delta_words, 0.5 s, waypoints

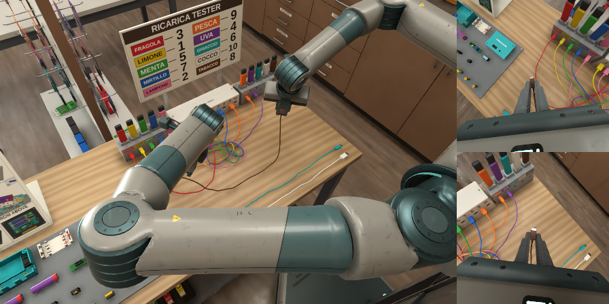R 194 746 735, 9 92 38, 98 -1 -21, 15. L -148 749 476, -39 92 4, 13 1 99, 11. Base. Camera 876, 1 80 60, 100 -1 0

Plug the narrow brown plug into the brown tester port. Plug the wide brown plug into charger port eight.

R left 133 down 30 away 43 ccw 35 close 15 L right 15 down 18 away 127 cw 32 close 11 B500500500
